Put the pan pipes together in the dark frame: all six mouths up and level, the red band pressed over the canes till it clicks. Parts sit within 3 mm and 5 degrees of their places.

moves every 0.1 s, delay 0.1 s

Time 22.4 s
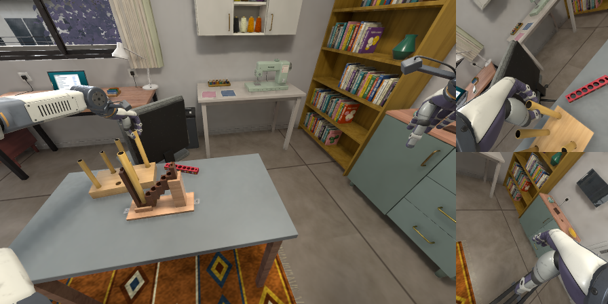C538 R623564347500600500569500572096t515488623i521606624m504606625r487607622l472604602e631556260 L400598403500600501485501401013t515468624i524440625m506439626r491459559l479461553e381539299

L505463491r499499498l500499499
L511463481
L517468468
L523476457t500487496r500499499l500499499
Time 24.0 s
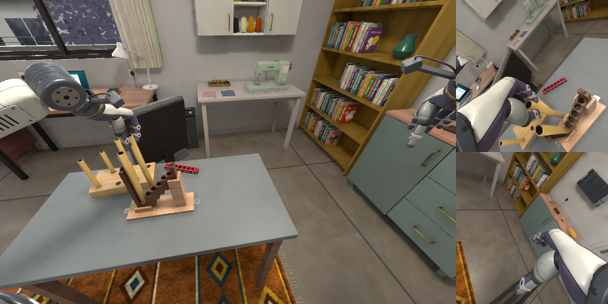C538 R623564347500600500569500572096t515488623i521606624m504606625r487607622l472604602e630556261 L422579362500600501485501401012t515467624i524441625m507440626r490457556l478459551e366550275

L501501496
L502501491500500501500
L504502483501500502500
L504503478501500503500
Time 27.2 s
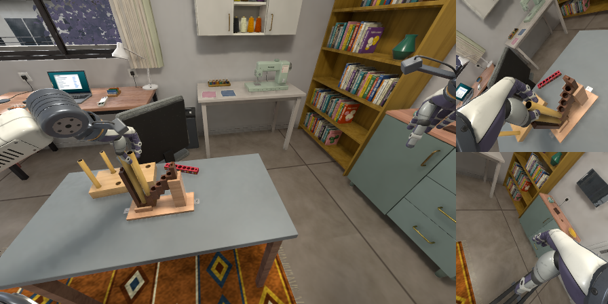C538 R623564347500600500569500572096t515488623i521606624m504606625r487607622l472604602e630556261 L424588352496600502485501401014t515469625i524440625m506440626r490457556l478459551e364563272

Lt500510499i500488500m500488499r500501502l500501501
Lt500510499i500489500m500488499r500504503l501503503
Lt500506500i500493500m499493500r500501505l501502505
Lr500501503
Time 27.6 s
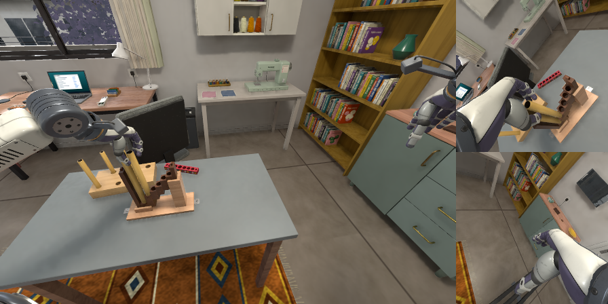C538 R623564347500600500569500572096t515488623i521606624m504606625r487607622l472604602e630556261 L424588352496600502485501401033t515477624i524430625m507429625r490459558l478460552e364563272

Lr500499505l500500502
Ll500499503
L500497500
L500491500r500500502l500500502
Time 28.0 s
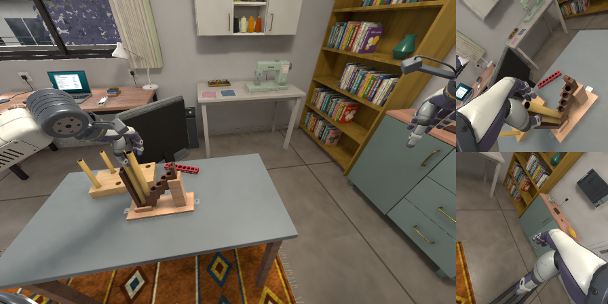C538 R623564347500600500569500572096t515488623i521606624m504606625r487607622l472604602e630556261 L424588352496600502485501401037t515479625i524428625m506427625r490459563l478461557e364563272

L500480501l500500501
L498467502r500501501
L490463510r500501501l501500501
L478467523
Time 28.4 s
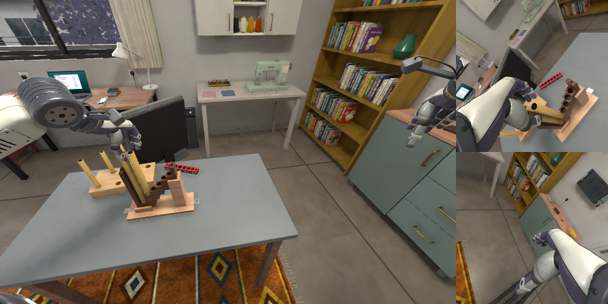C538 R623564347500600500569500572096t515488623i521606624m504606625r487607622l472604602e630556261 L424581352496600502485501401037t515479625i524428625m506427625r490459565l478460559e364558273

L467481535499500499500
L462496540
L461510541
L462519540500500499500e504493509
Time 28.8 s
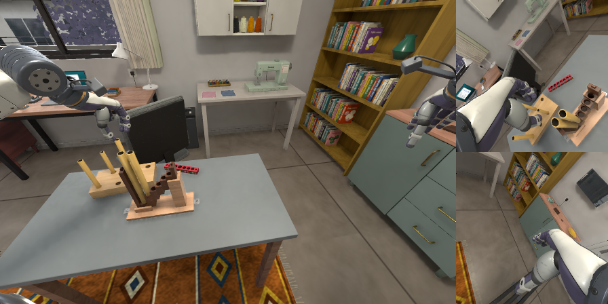C538 R623564347500600500569500572096t515488623i521606624m504606625r487607622l472604602e630556261 L413572364497600501485501401037t515479625i524428625m506427625r490460566l479461559e366549275

L464524539
L465527539500500499500
L466529539
L466530539
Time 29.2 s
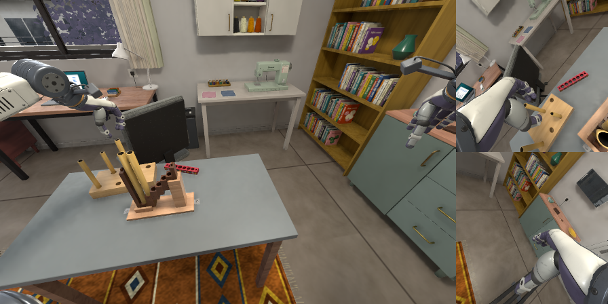C538 R623565347500600500569500572096t515488623i521606624m504606625r487607622l472604602e631556261 L398580380498600500484500401037t515479625i524428625m506427625r490460566l479461559e368545279

L469530537500500499500
L472530533
L479527525
L486521515
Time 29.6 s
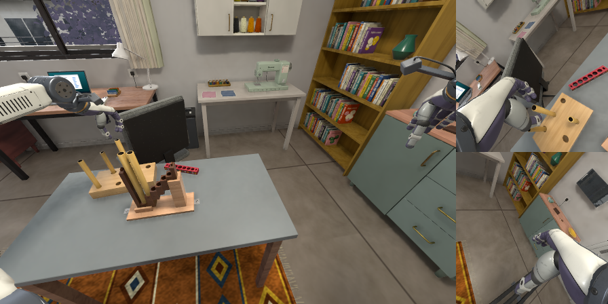C538 R623565347500600500569500572096t515488623i521606624m504606625r487607622l472604602e630556261 L386592394500600500484500401037t515479625i524428625m506427625r490460566l479461559e374540289

L493512507
L497505502
hold
hold
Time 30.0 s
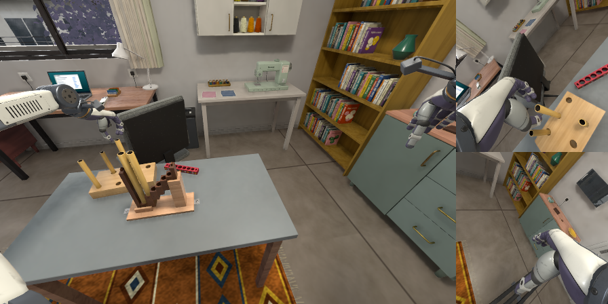C538 R623565347500600500569500572096t515488623i521606624m504606625r487607622l472604602e631556261 L382597398500600500484500401037t515479625i524428625m506427625r490460566l479461559e376542293

hold
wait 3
L501505501t500494500i500504500m500505500
L501510501
L500518501t500495500i500504500m500505500
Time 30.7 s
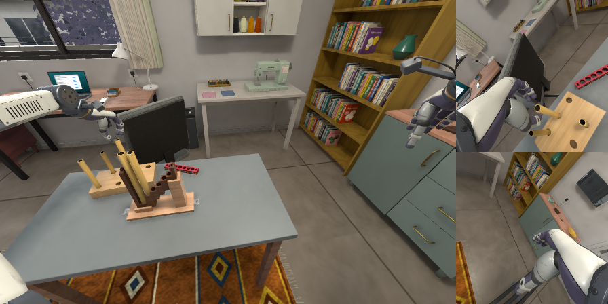C538 R623565347500600500569500572096t515488623i521606624m504606625r487607622l472604602e630556261 L382598398500600500484500401035t515478625i524429625m506428625r490460566l479461559e376542293

L500522500t500495500i500504500m500505500
L499521500t500495500i500504500m500505500
L500515500t500495500i500504500m500505500
L500508500t500496500i500504500m500505500
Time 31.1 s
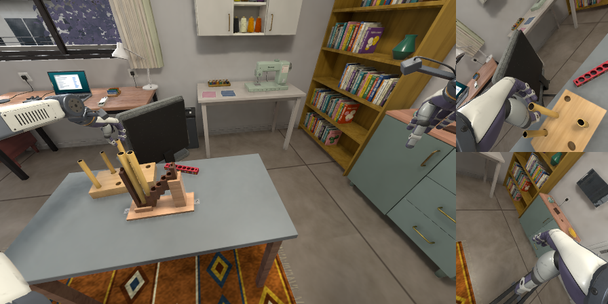C538 R623565347500600500569500572096t515488623i521606624m504606625r487607622l472604602e631556260 L382606399500600500484500401019t515470625i524435625m506436625r490460566l479461559e377544294

Lt500495500i500504500m500505500
Lt499500500i500504500m500501500
Li500504500
Li500505500
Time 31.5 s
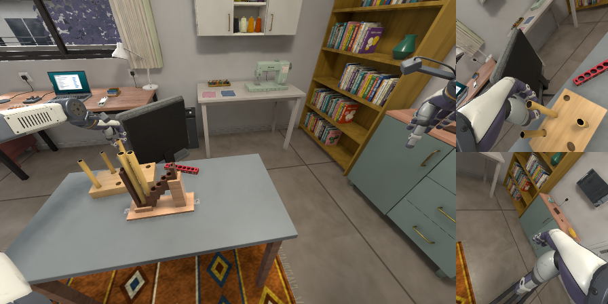C538 R623565347500600500569500572096t515488623i521606624m504606625r487607622l472604602e630556261 L382607399500600500484500401014t516468625i524439625m506439626r490460566l479461559e376544295

Lt501492498i500501499m500504498
Lt502486496i499502498m500506497r500500498l500500498
Lt502481494i499504498m500508497r500500497
Lt501487496m500507498r500500497l501500497
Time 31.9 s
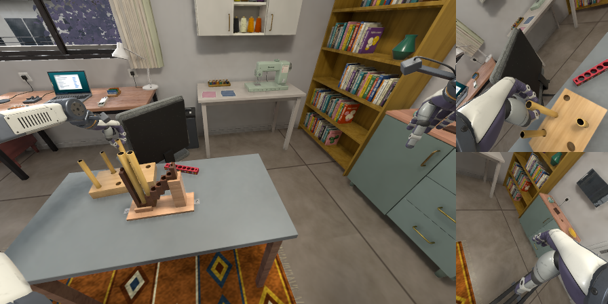C538 R623565347500600500569500572096t515488623i521606624m504606625r487607622l472604602e630556261 L382608399500600500484500401012t515467624i524440625m506440625r490460565l479461559e376544294

Lr500500497
Lr500500497l501500498
L500497500r500500497l500500498
L500491500
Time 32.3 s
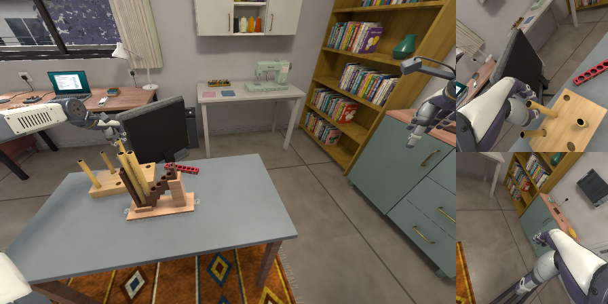C538 R623565347500600500569500572096t515488623i521606624m504606625r487607622l472604602e630556260 L382608399499600500484500401012t516466624i524440625m506439626r490460561l479460555e376544294

L500483500m499507497r500500497l500500498
L500475500
L503468498r500499498l500499498
L510462495
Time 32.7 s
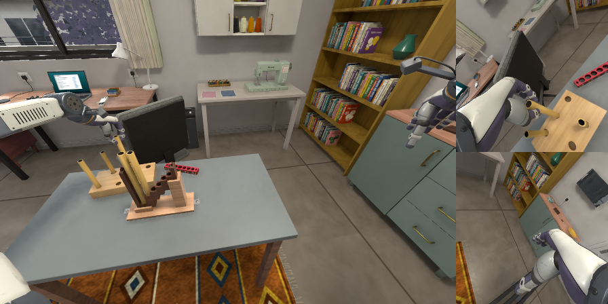C538 R623565347500600500569500572096t515488623i521606624m504606625r487607622l472604602e631556260 L382600398500600500484500401011t516466624i524440625m506440626r491460558l479460553e376542293

L521461489
L533465483r499499499l500499499
L542473476
L546480471t500487496i499506498m500508497l500499499e491499482
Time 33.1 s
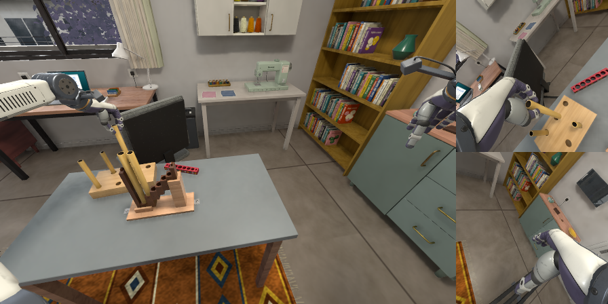C538 R623565347500600500569500572096t515488623i521606624m504606625r487607622l472604602e631556261 L392586394499600500484500401011t516466624i524440625m506440626r490459557l478459552e374537288

L547487468t500485495i498507498m500509496r500499499e490504483
L546491466t501483495i498508498m500510496
L545493464r500498499
L544495462
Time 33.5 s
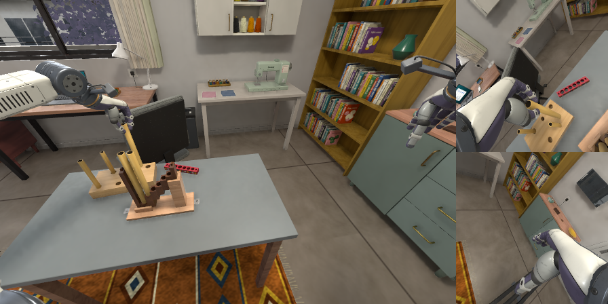C538 R623564347500600500569500572096t515488623i521606624m504606625r487607622l472604602e631556261 L410581381499600501485500401011t516466624i523440625m506440626r490458556l478458551e371539281

L541496463t501483494
L534497465
L526499472
L516500480
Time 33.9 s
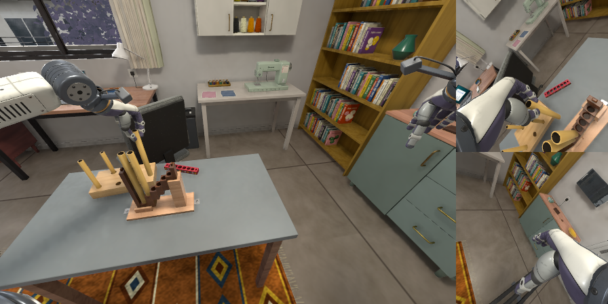C538 R623565347500600500569500572096t515488623i521606624m504606625r487607622l472604602e630556261 L425579366499600501485501401011t516466625i523440626m506440626r490457556l478458551e369541278

L509500489
Lt500489497i499505498m500507497
L501500500
hold
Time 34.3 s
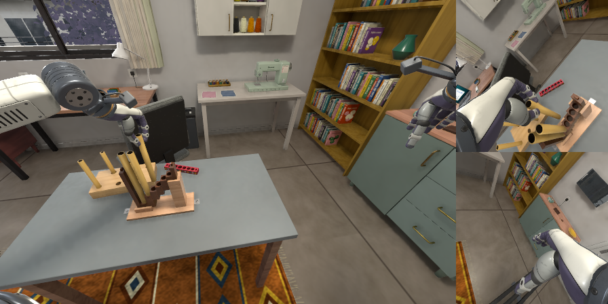C538 R623565347500600500569500572096t515488623i521606624m504606625r487607622l472604602e630556261 L429579362499600500485500401011t516466625i523440625m506440626r490457556l478458551e369541278

L500500500t500488496
L500500499
L501501496
L502501491501500500500
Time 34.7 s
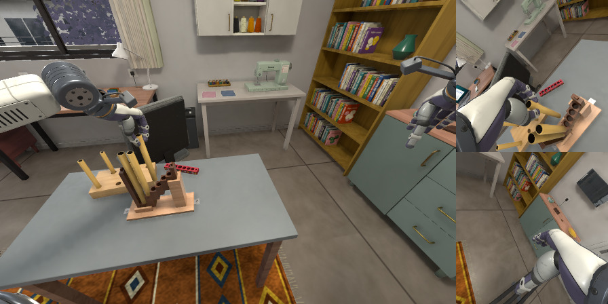C538 R623565347500600500569500572096t515488623i521606624m504606625r487607622l472604602e630556261 L429579362500600500484500401011t515466625i523440625m506440626r490457556l478458551e369541278

L503503484502500500500
L503504478502500499500
L503503480502500499500
L502502486
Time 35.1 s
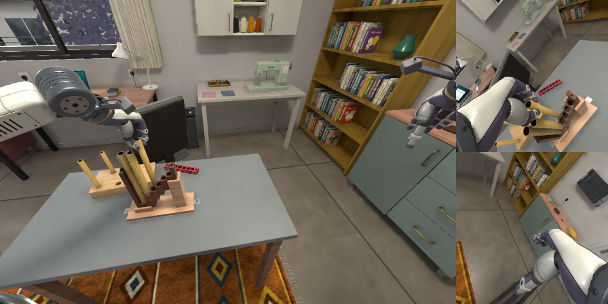C538 R623565347500600500569500572096t515488623i521606624m504606625r487607622l472604602e630556261 L430580357500600502485502401011t515466625i523440625m506440626r490457556l478458551e366547275

L501501493
hold
hold
hold
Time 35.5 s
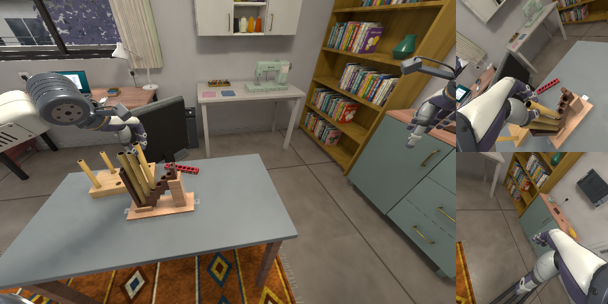C538 R623565347500600500569500572096t515488623i521606624m504606625r487607622l472604602e630556260 L430581353500600503484503401011t515466625i523440625m506440626r490457556l478458551e365553274

hold
L499501500
L498502499
L498504499
L499505499
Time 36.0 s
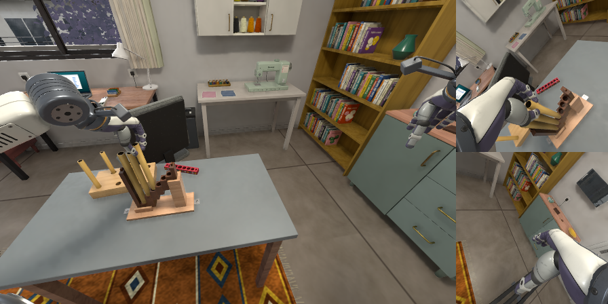C538 R623565347500600500569500572096t515488623i521606624m504606625r487607622l472604602e630556261 L430581353500600503484503401011t515466625i523440625m506440626r490457556l478458551e365554273

L500506500
L500506500
L500506500
L500506500
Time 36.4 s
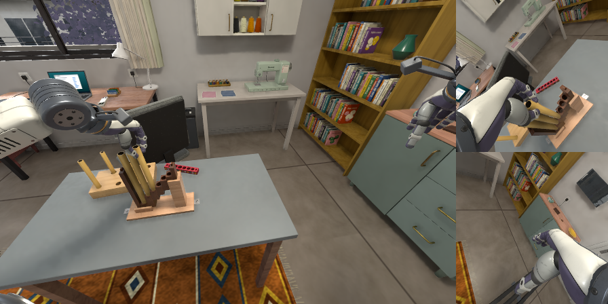C538 R623565347500600500569500572096t515488623i521606624m504606625r487607622l472604602e630556261 L430583353500600503484503401011t515466625i523440625m506440626r490457556l478458551e365555273

L500506500
L500506500
L500506500
L500506500
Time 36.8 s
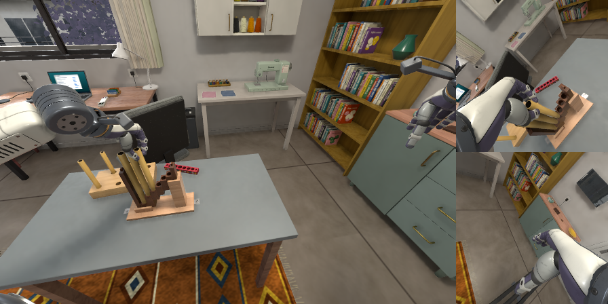C538 R623565347500600500569500572096t515488623i521606624m504606625r487607622l472604602e630556261 L430586353500600503484503401011t515466625i523440625m506440626r490457556l478458551e365557273

L500506500
L500506500
hold
hold
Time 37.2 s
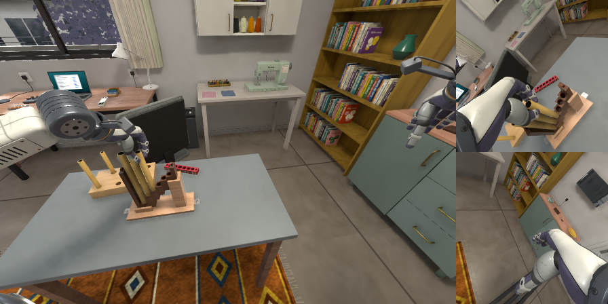C538 R623565347500600500569500572096t515488623i521606624m504606625r487607622l472604602e630556261 L430588353500600503484503401011t515466625i523440625m506440626r490457556l478458551e364558273

L500500500
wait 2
Lt499494498i500502499m500504498
Lt500501500i500501500m500501500
Lt500502500i500498500m500498500
Lt500504500i500495500m500496500
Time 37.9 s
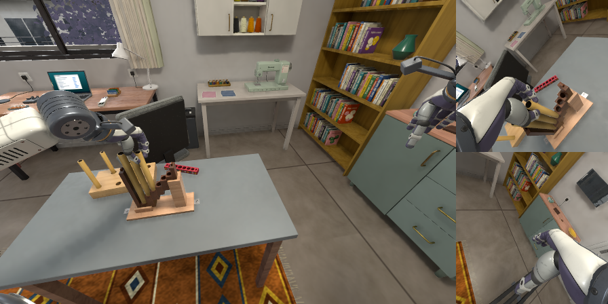C538 R623565347500600500569500572096t515488623i521606624m504606625r487607622l472604602e630556261 L430588353500600503484503401014t515468625i524440625m506439626r490457556l478458551e364559273

Lt500510500i500489500m500489500r500501502l500501501
Lt500510499i500490500m500489499r500504504l501503503
Lm500493499r500501505l500501504
Lt500502500m500498500r500501503l500501503
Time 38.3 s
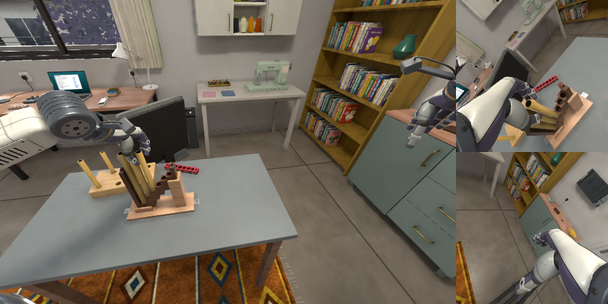C538 R623565347500600500569500572096t515488623i521606624m504606625r487607622l472604602e630556261 L430588353500600503484503401035t515478624i524429625m506428625r490459559l478460554e364559273

Lr500499504
Ll500500503
Lr500499503
Lr500500502l500499503
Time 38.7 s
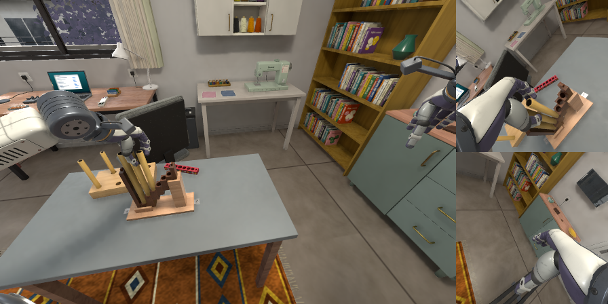C538 R623565347500600500569500572096t515488623i521606624m504606625r487607622l472604602e630556261 L430588353500600503484503401036t515479624i524428625m506428625r490459563l478460557e364559273

L500497500l501500502
L500491500r500501501
L499480500r500501501
L497467501l500501501
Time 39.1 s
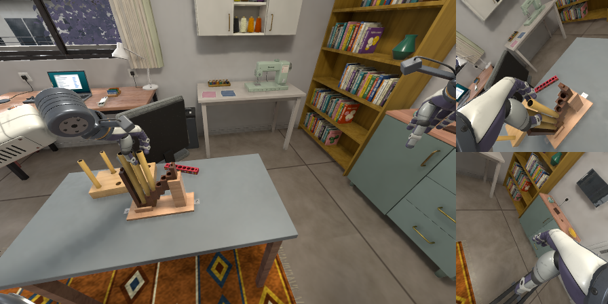C538 R623565347500600500569500572096t515488623i521606624m504606625r487607622l472604602e631556260 L430586353500600503484503401036t515479625i524428625m506428625r490459565l479460559e365558273

L486463504
L469466509
L454480513499499500500
L446494515
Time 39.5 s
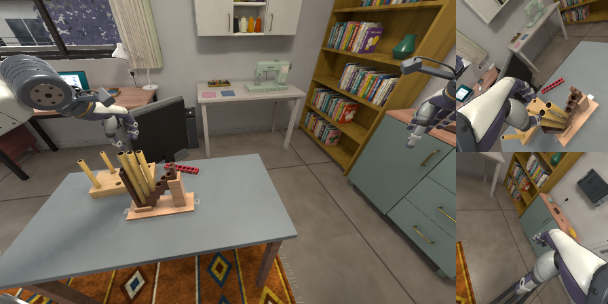C538 R623565347500600500569500572096t515488623i521606624m504606625r487607622l472604602e630556261 L422573355500600503485503401036t515479625i524428625m506428625r490460566l478461560e364555273

L445507515
L446516514e500534495
L448523514499500501500
L449527513
